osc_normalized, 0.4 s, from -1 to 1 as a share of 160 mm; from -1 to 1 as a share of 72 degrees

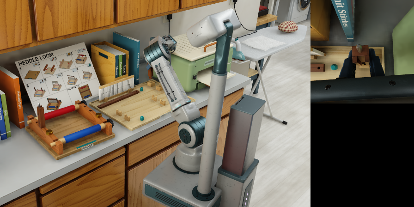R 596 -459 131, 59 -15 -80, -12 -99 9, 21. Base. Camera -546 1292 1017, 47 -75 -47, -83 -55 5

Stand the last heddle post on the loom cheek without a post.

[0.149, 0.418, 0.219, -0.336, 0.181, 0.402, 1.00, 0.000, 0.000, 0.000]
